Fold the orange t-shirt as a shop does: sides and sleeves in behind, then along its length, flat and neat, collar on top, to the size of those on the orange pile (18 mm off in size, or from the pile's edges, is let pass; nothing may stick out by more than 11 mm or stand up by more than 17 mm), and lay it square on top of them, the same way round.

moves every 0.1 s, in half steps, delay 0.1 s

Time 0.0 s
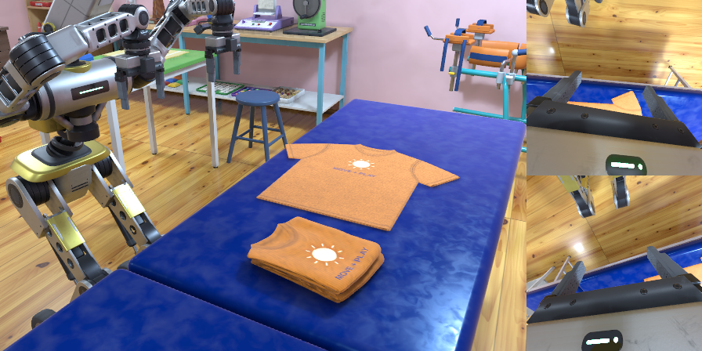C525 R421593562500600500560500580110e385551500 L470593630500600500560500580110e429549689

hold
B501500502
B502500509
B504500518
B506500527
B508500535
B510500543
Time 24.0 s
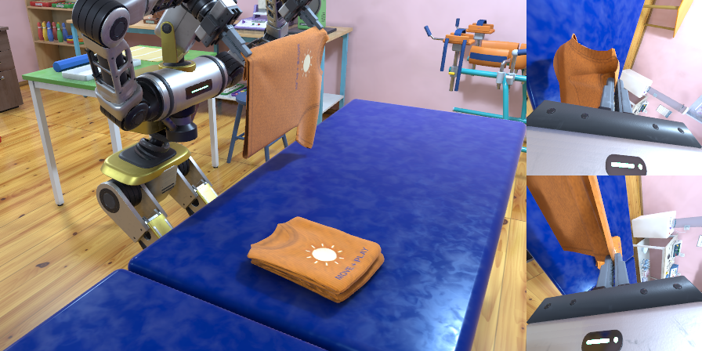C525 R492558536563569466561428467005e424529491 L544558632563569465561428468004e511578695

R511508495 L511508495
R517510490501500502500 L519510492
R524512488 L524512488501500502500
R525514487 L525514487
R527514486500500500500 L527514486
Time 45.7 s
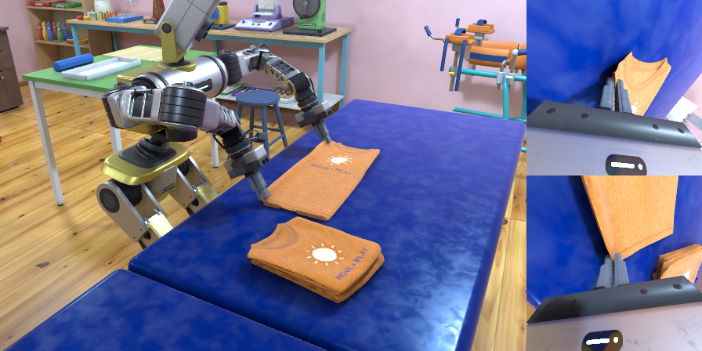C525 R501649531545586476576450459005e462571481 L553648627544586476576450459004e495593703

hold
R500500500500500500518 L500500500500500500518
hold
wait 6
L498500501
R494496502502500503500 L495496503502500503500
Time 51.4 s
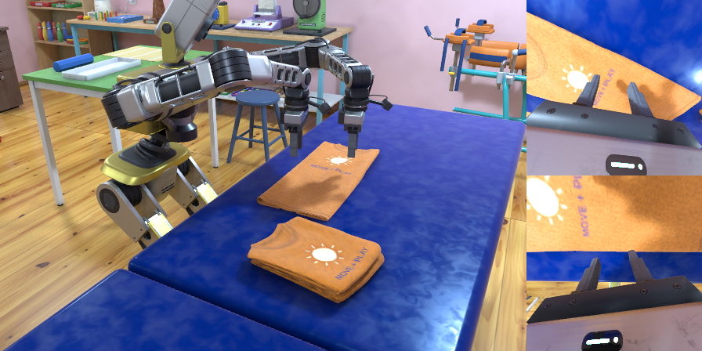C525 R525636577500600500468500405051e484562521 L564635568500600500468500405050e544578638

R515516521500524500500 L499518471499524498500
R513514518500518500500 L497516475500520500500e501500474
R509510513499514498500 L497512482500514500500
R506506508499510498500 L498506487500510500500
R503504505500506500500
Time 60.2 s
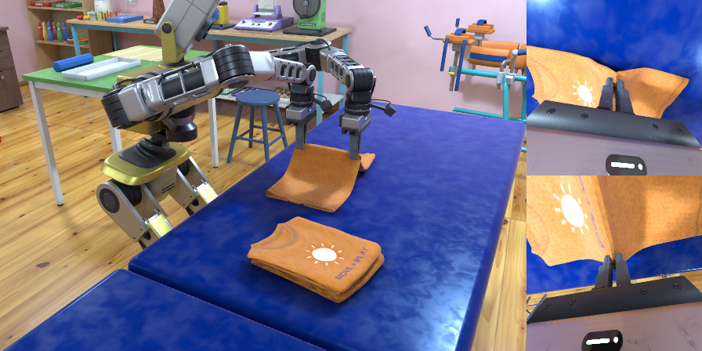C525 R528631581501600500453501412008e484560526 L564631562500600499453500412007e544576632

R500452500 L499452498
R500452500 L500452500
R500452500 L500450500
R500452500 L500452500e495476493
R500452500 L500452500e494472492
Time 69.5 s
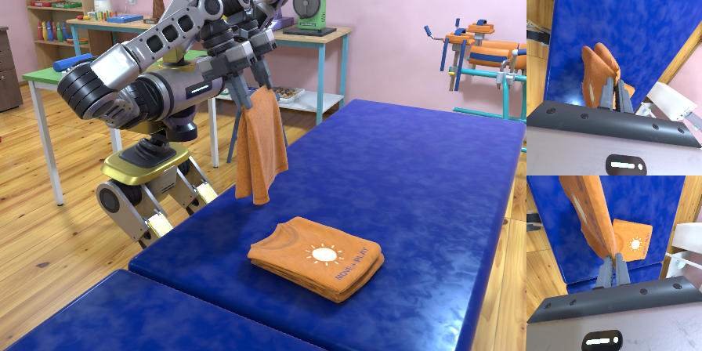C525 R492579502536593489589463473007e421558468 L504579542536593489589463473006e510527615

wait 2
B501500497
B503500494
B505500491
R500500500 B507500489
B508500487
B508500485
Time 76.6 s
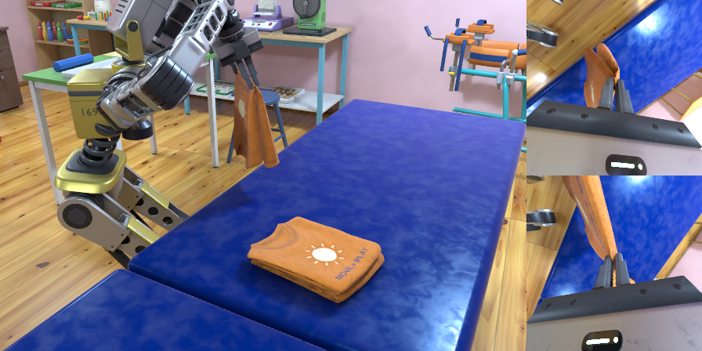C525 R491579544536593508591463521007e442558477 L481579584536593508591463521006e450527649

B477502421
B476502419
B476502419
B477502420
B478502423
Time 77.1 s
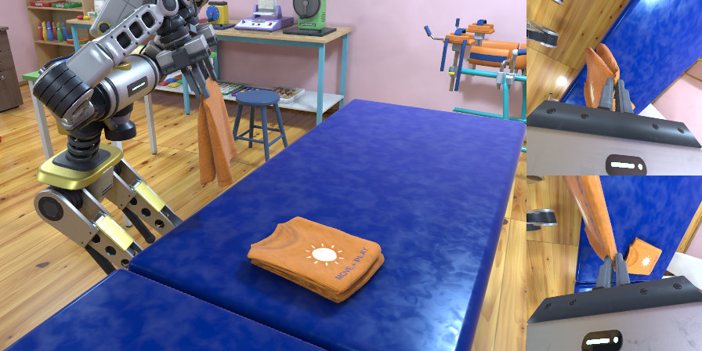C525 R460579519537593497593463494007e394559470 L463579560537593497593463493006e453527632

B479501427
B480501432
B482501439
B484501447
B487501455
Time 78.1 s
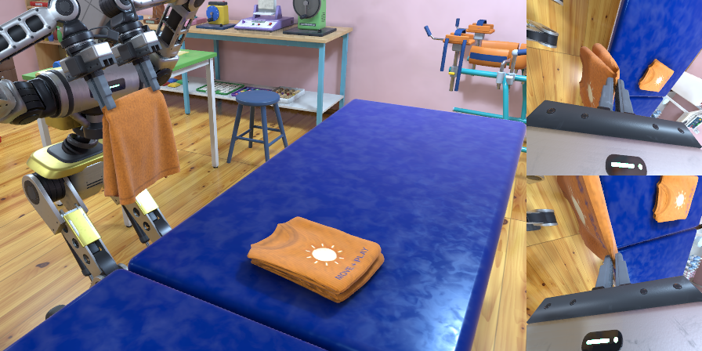C525 R417579504534593485585463462007e342558479 L434579541534593485584463462006e449527613

B508500479
R498500497 L500500500 B514500465
L499502498 B518499453
B521499443
L499500498 B524498435
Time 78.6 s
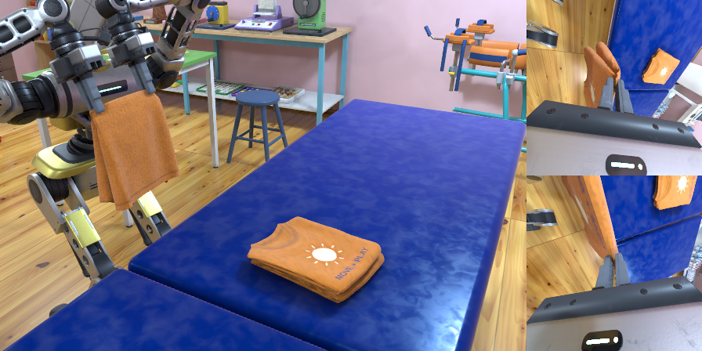C525 R410579495532593481580463452007e332558479 L431579530532593481579463452006e456527597

R498500501 B527498428
B529498424
R499500498 B529498422
B529498423
B528498426
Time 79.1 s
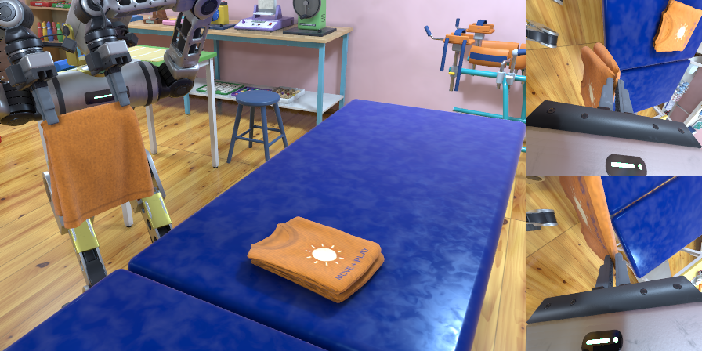C525 R391579477525593473564463432007e310559483 L421579505525593473564463432006e463527562

B526498431
B523499439
B519499448
B515499458
R501500502 B511499470
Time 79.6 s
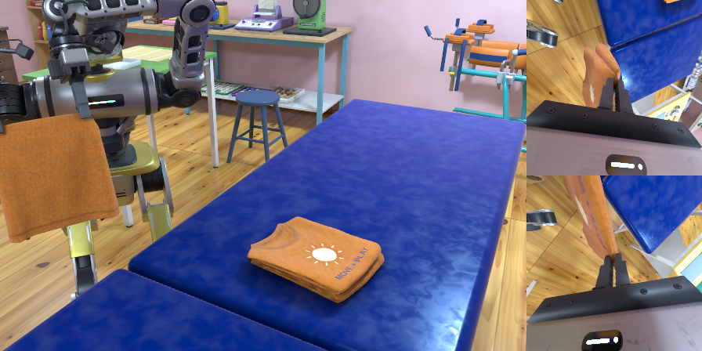C525 R371579467518593468547463420007e295559491 L407579487519593468546463420006e461527535

L501500502500500500506 B506500484
R503500500 B503500497
B503500510
B507500522
R502500499 L502500499 B511501534
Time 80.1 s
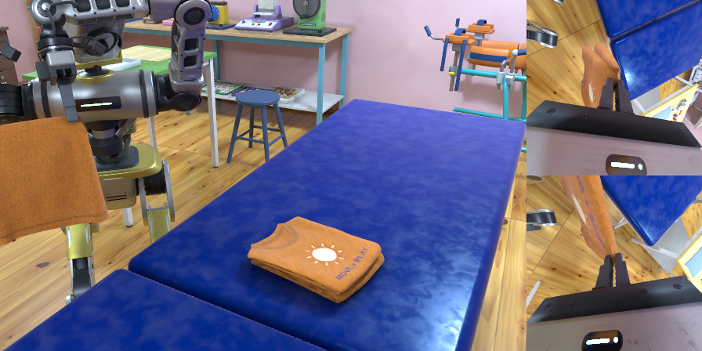C525 R370579464518593467545463419007e296558488 L405579484518593467545463419006e462527533

B515501544
L503500500 B518501554
R502500499 B521501562
B523501569
B524502575
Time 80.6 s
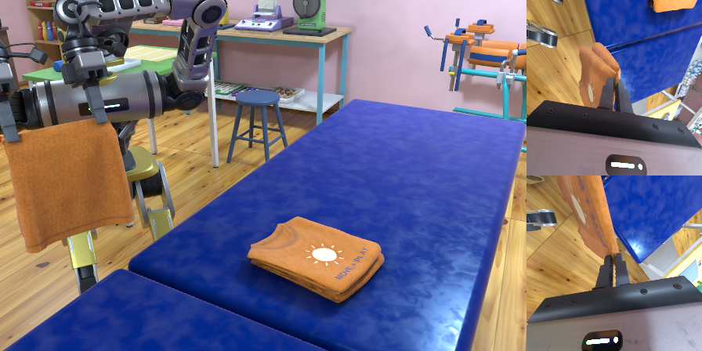C525 R394579454523593471559463428007e319558461 L425579481524593471559463428006e472527539

B525502578
B526502579
B526502578
B525502576
R501498502499498498500 B523502572
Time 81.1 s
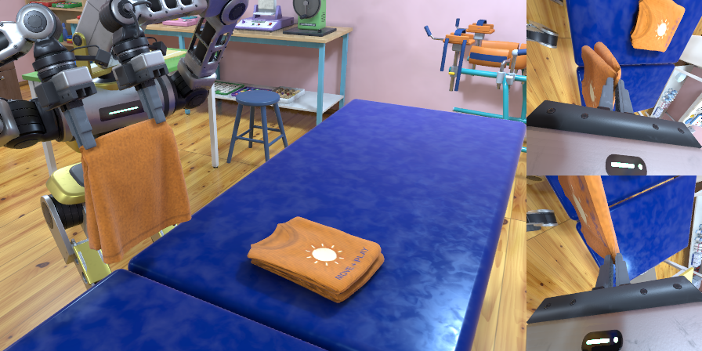C525 R432579448531593479577463448007e359558433 L455579482531593479577463448006e483527552

B521501565
B519501557
R497500500500500500500 B516500548
B512500538
B508500526
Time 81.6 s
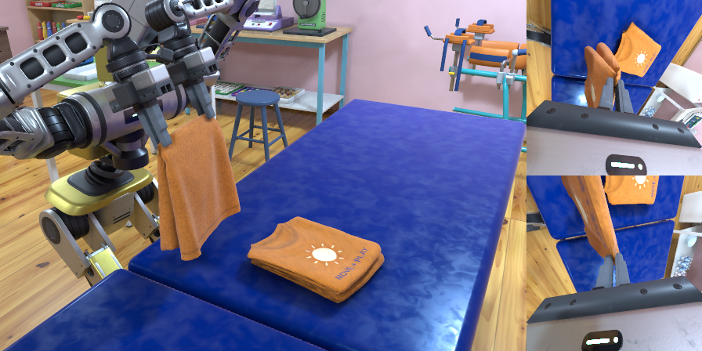C525 R461579450535593486587463467006e390558421 L476579489534593486586463466006e488527562

B504500514
R497500500 L499498498 B505500504
B512500500
B519500499
B517500500
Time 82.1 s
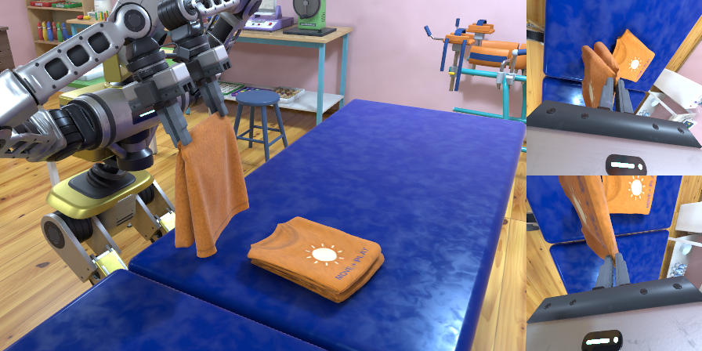C525 R468579450536593488588462470006e397559418 L481578489535593488587463469006e492527561

hold
hold
hold
hold
R502500499
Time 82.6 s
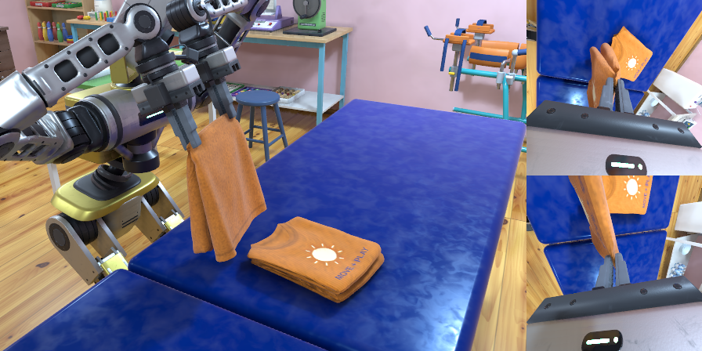C525 R471579448535593488588463470006e399559417 L484579487535593488588463469006e493527560

hold
hold
hold
hold
hold
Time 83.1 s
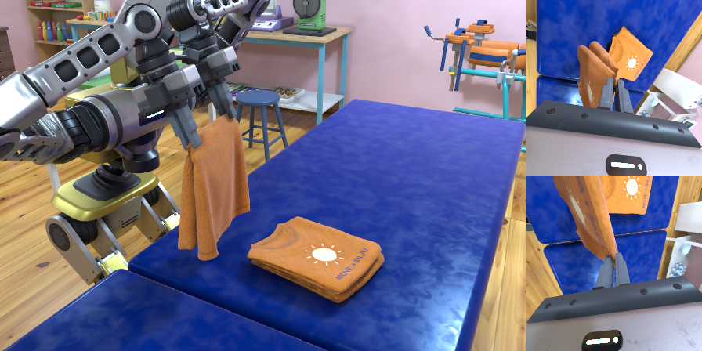C525 R471579448535593488588463470006e399559417 L484579487535593488588463469006e493527560

hold
hold
hold
hold
hold
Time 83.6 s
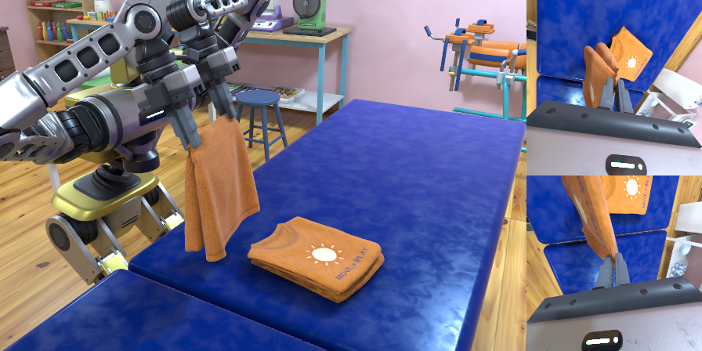C525 R471579448535593488588463470006e399559417 L484579487535593488588463469006e493527560

hold
hold
hold
hold
hold
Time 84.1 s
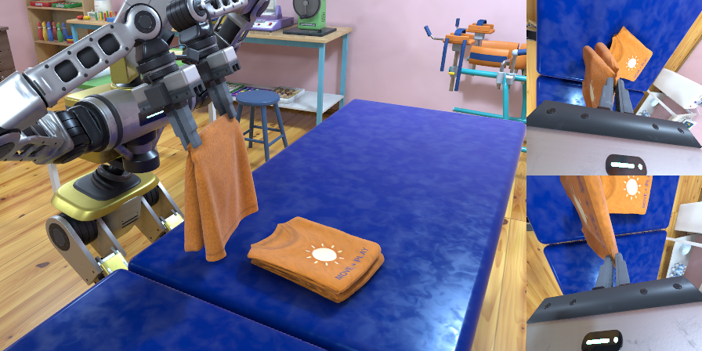C525 R471579448535593488588463470006e399559417 L484579487535593488588463469006e493527560

hold
R501500504 L502500503
R501500509500502500500 L505502507
R505500514501504502500 L510502510500504500500
R504500517501506502500 L512502514501506502500
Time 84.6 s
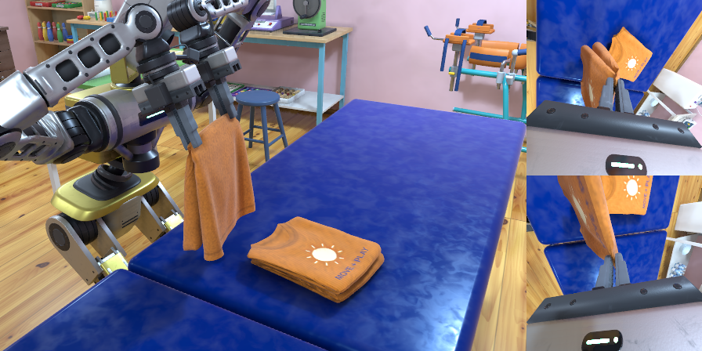C525 R471579449535593487587463469006e400558417 L485579488535593488587463469006e494527562

R507502520501508502500 L516500518501506502500
R507502524501508502500 L518502522501508502500
R509502530501508502500 L522502524500510503500
R509502533500510503500 L523502525501510502500
R510502535500510503500 L524502527501510502500
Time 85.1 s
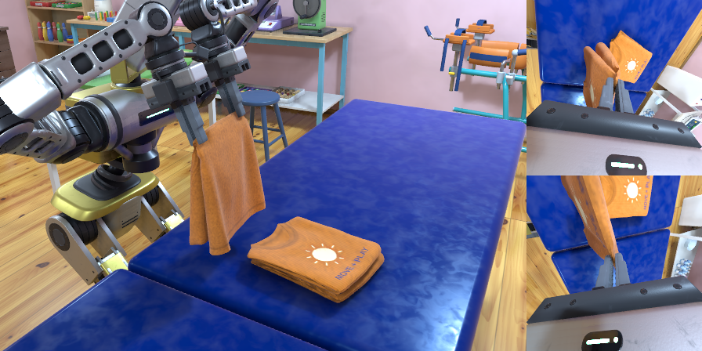C525 R473579456533593486585464462006e406554420 L490579493532594485585465462006e500530569

R509502533502510503500 L524502527501510502500e518510536
R512502534502510503500 L524502527502510503500e517510537
R512502534501512502500 L524502527502510503500
R510502535501512502500 L524504527501510502500
R509502533501510502500 L523502525501510502500
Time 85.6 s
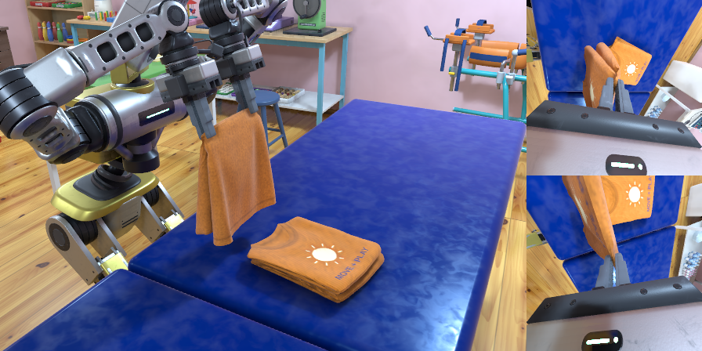C525 R476580465529594483582467453006e414549424 L496580500529594484582467453006e506533578

R509502530501510502500 L520502525501510502500
R508502529503508500500 L519502521501510502500
R507502524503508500500 L517502517501508502500
R506500518501506502500 L513500515501506502500
R505500514501504502500 L509500513501504502500
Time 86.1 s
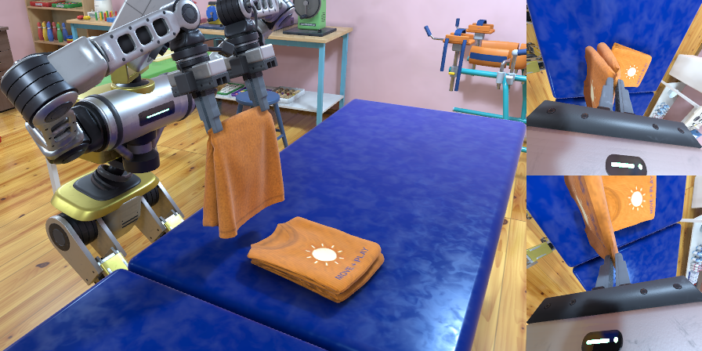C525 R478580472526595483578469446006e420546428 L502581506526595482578469446006e509537585

R503500510500504500500 L506500508
R502500506e500490507 L502500503500502500500
hold
R500500500
hold
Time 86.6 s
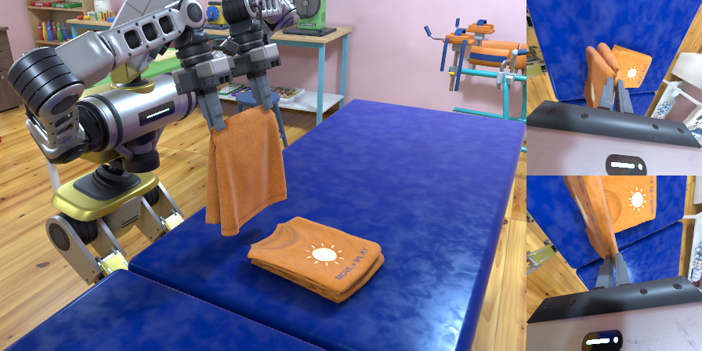C525 R479580474525595482577469444006e421544430 L503581507525595482577469445006e510538586

hold
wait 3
R503502498 L503502498
R507506495501500502500 L508506494
R511510492 L511510492501500502500
R515510490 L516510491
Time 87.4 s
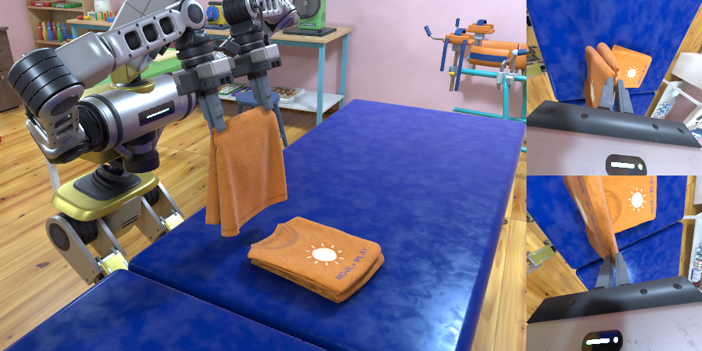C525 R480581473525595482577470444006e421545429 L504581507525595482577469445006e511538585

R518512487 L519512489e501502492
R520516486501500502500 L521516485501500502500
R523520484 L523518481
R528520480 L526522481
R528522480 L529522482
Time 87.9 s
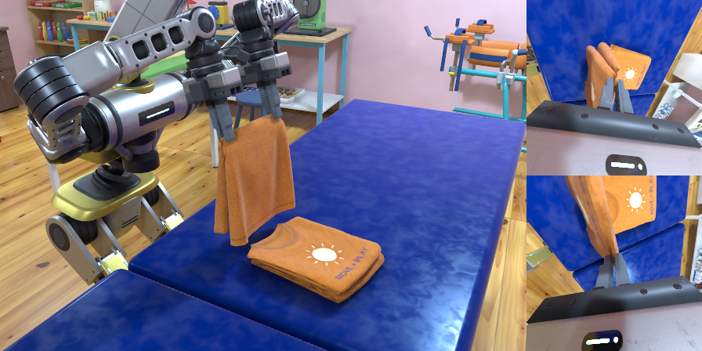C525 R485586470524596483578471444006e424549428 L509586503524596483578471445006e512540582

R528522480501500502500 L528522480501500502500
R528520480 L528520480
R529522479 L528522480
R528522480 L528522480
R528522480500500500500 L528522480501500502500
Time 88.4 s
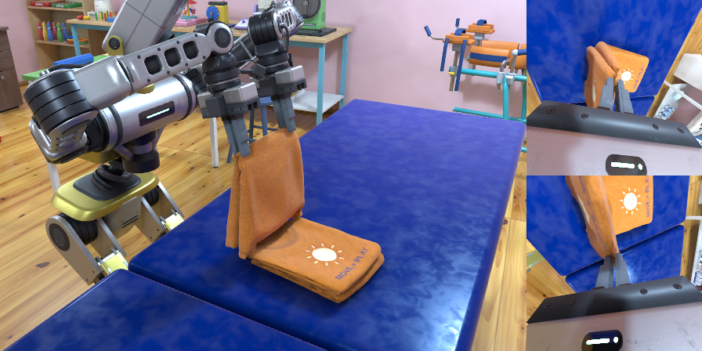C525 R493592464523596484578472444006e427553427 L517592498523596484578472444006e515544577

R528520480501500502500 L529520479e504508482
R529522479 L529522479
R529522479 L528522480
R528522480 L528522480501502502500
R528520480501500502500 L529520479
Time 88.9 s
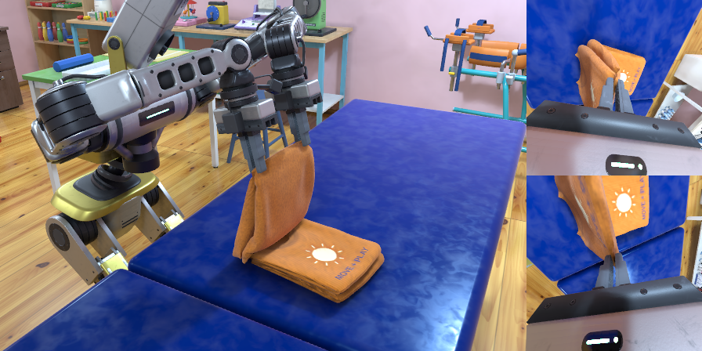C525 R501597459522596484578473444006e430557427 L524597492522596484578473444006e517548572

R528522480 L529522482
R528524480 L529524482
R528524480 L526524481501500502500
R528524480 L528524480
R526524481501500502500e513508505 L526524481e502510479
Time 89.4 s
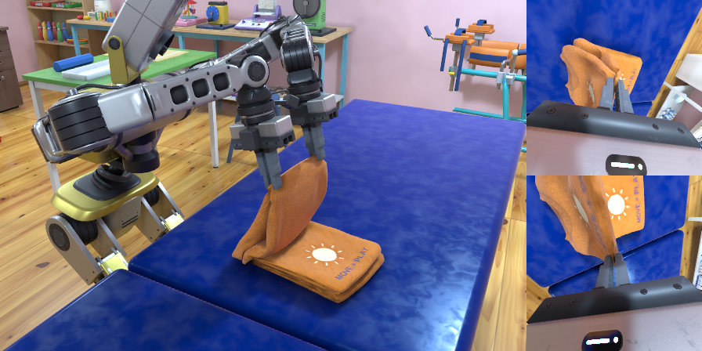C525 R508603453521597485579474444006e434561427 L532603487520597485578475443006e519552566

R526526484 L524526483
R524526483 L524526483
R523526484 L523526484501500502500
R520522486 L520522486
R516518488 L516518488
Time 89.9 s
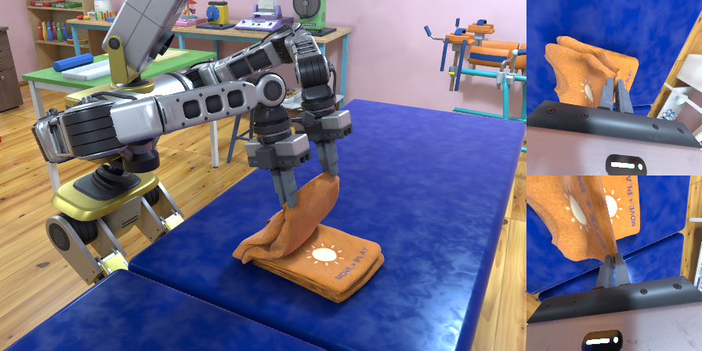C525 R514610449520597485579475444006e438564428 L538610482520597486579476443006e520556561

R513516491501500502500 L513516491
R510512493 L510512493
R507508495 L509510496
R503504498
R502502499
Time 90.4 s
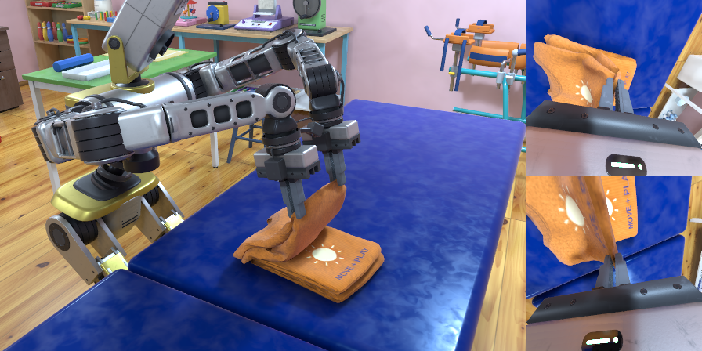C525 R517614447520597486579476444006e439566429 L541614480520597486579476443006e520559559

hold
hold
R502502499 L502502499
R505506497 L505506497
R510510493 L510510493
R511512492 L511512492
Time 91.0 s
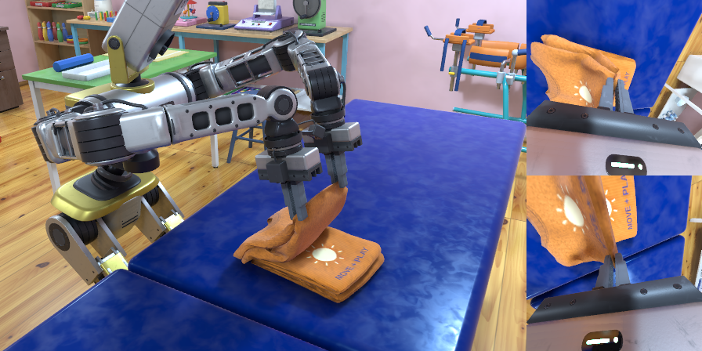C525 R518615446520597486579476444006e440566429 L542615479520597486579476443006e520559558

R513516491 L513516491
R516518488 L516520488
R518522487 L518522487
R520524486 L518524487
R520524486 L520524486
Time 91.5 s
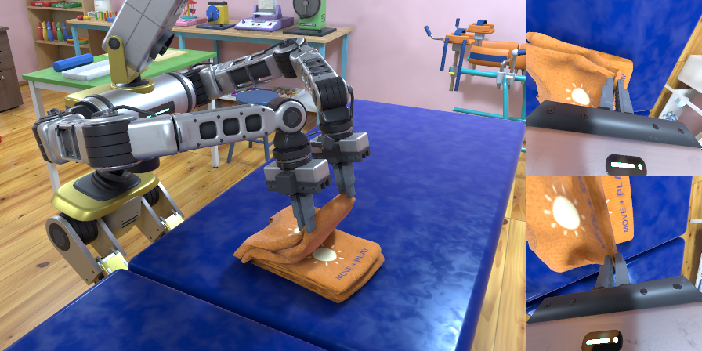C525 R523620443519597486579476444006e443570430 L546620476520597486579476443006e521563554

R520524486 L520524486
R518526487 L518524487
R518526487 L518526487e496514481
R518526487 L518526487e495512479
R516526488 L518526487
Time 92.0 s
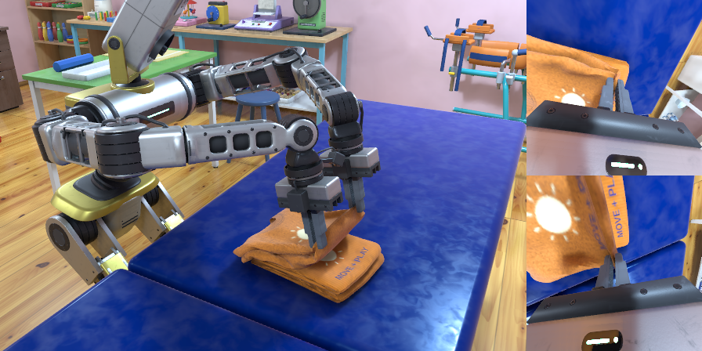C525 R528627439519597486579476444006e446574432 L551627473520597486579476443006e520568549

R516524488 L516528488
R518526487 L516526488
R518526487 L518526487
R518526487 L518526487
R516524488 L516524488
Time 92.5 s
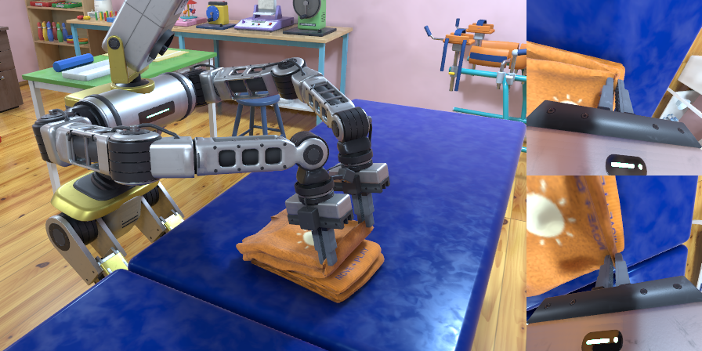C525 R532634436519597486579476444006e450578435 L556634469520597486579476443006e519574544

R516522488 L516520488
R513520491 L515518490
R511516492 L511516492
R508510494 L508512494
R507510495 L507510495
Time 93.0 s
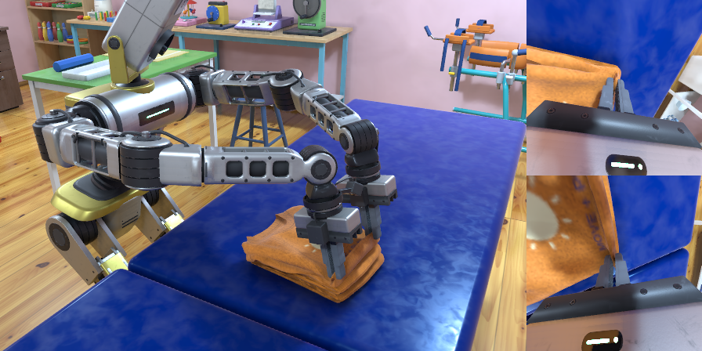C525 R536638434519597486579476444007e453581438 L559638467520597486579476443006e517579539

hold
hold
hold
hold
R497496502 L500496503
R493490505 L495488506
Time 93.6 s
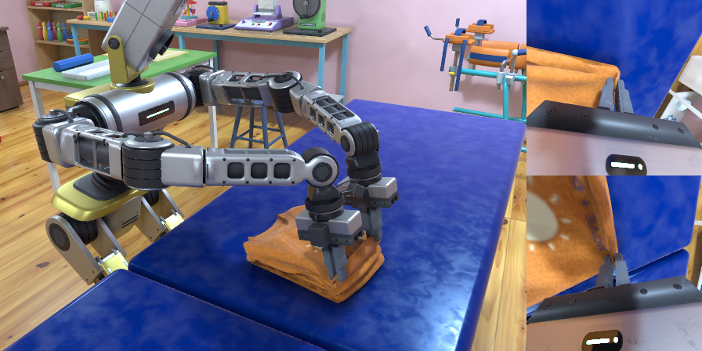C525 R536639434520597486579476444007e453581438 L559639467520597486579476443006e516579539

R487480509 L487480509
R482474513 L482474513
R477464516 L477464516
R473458517 L474458519
R471452521 L469454522e506456533
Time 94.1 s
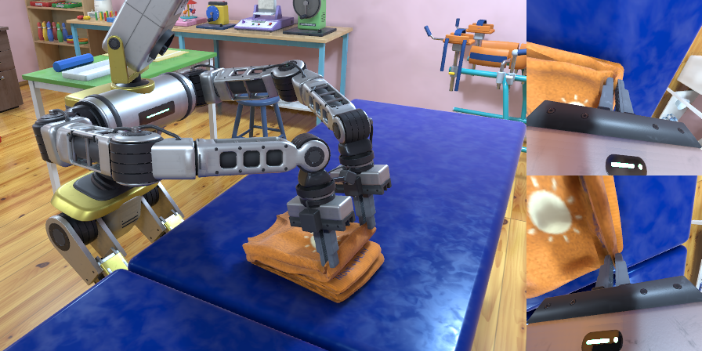C525 R531631437520597486579475444006e448576434 L555631470520597486579475443006e519572546

R467452523 L467452523
R466450524 L466450524
R466450524 L466450524
R465450523 L466450524
R466452524500500500500 L466450524
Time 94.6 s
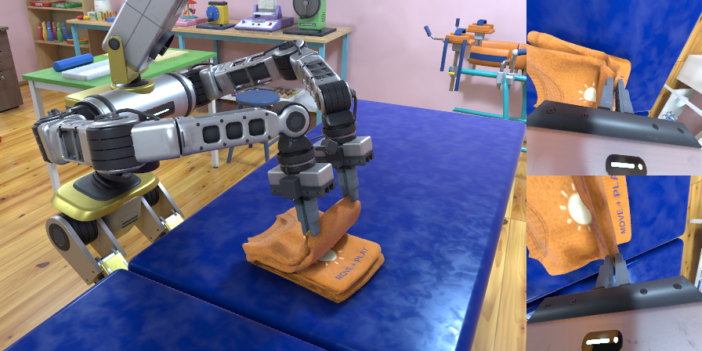C525 R522618444520597486579475444006e442569430 L546618477520597485579475443006e520562556

R466452524e475466493 L466452524500500500500
R466452524 L466452524
R463452524499500498500 L463452524499500498500e491464529
R464454525 L464452525e488462528
R464450525 L464452525
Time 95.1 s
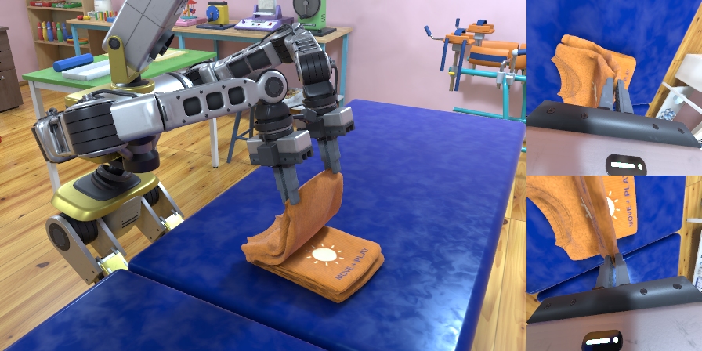C525 R512605450521596485579474444006e436561428 L536605483522596485578474444006e519553564

R464450525500500500500 L464452525500500500500
R461452525 L462452527
R461450525499502498500 L462450527499500498500
R462450527 L461450525
R462450527499500498500 L462450527499500498500
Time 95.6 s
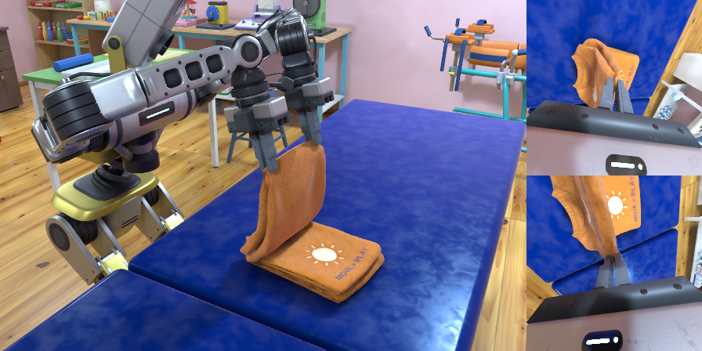C525 R502591457523596484578472444006e430554428 L526592491523596484578472444006e516546571

R462454527499500498500 L462454527499500498500
R461458528499500498500 L461458528e483474524
R467466526499498498500 L464466528499498498500e482474523
R472474522499494498500 L465472527500494497500
R479480519499490498500 L469480525499490498500
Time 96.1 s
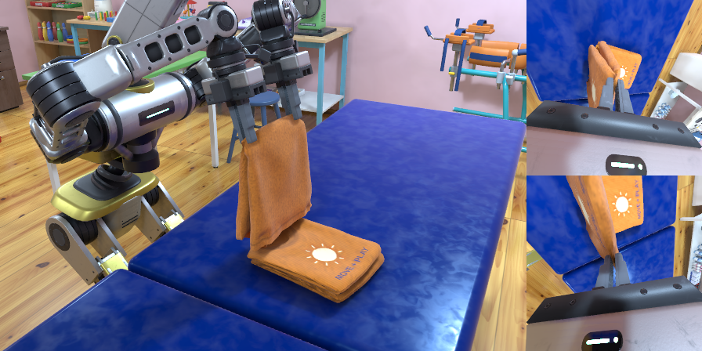C525 R493581464525595483578470446006e426548429 L516581498525595483578470446006e512540578

R484484516499490498500 L472484522499490498500
R491490511500490500500 L479490519500492500500
R493492507500492500500 L485494513500492500500
L493498507
L497498502
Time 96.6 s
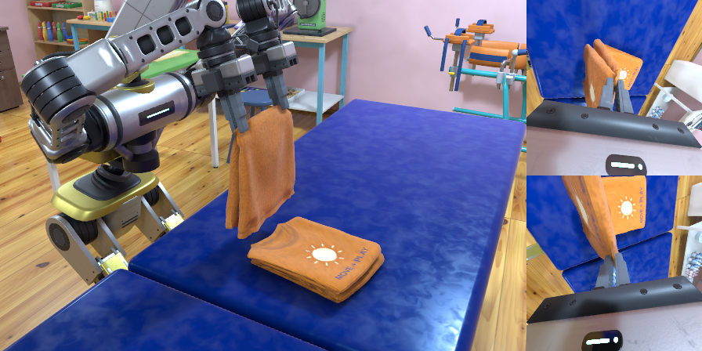C525 R491578467527595485582469452006e425547429 L511579502527595484582469452006e510537581

hold
hold
hold
hold
hold
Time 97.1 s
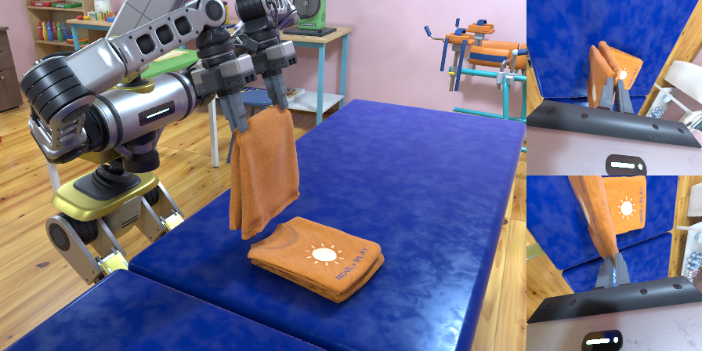C525 R491578467527595485582469452006e425548429 L511579502527595484582469452006e510537581

hold
hold
B499500497
B496500490
B493500480
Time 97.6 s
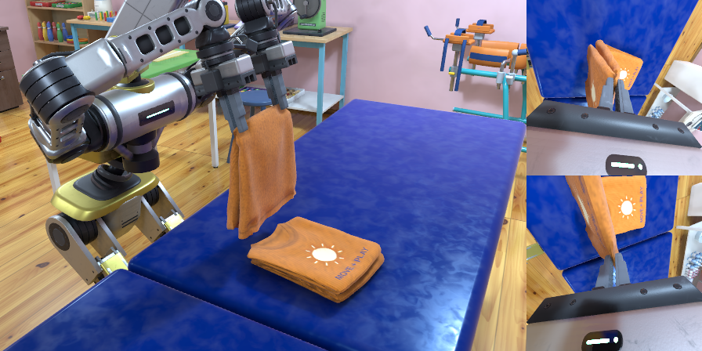C525 R489579466527595484581469451006e423548430 L510579501527595484581469451006e510537580

B490500471
B487500462
B484501454
R497500500 B481501446
L499500498 B479501439
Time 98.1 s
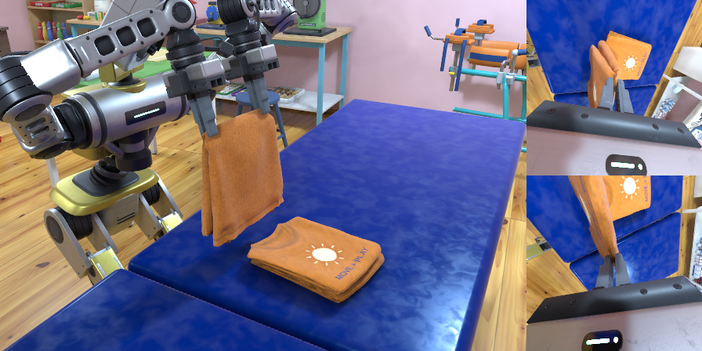C525 R472579460524595481573469439006e400548434 L498579492524595480573469440006e509537570

B477501433
B475502427
B474502423
L498498501500502500500 B473502420
L500500500 B472502418
